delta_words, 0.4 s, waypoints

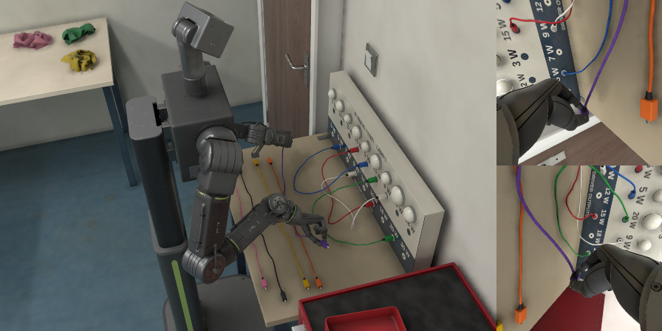R 150 1347 1128, 44 66 -61, 77 8 63, 2, tips 13 29 104, 13 49 105, 6 38 53, -8 36 47, -18 35 43. L 58 1362 1641, 9 64 76, -97 -11 21, 2, tips 13 -30 104, 14 -50 105, 5 -38 53, -8 -36 47, -18 -35 43. Base. Camera 1440, -4 67 74, 100 6 0

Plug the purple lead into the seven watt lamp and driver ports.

R left 8 up 8 away 171 tipnear 2 ccw 23 tipleft 2 close 2t503524489i505477489m500500500r500500500l500500500 L right 46 up 48 away 22 tipaway 4 cw 22 tipleft 6 close 2t504475488i505526487m500500501r500500500l500500500 B500500500
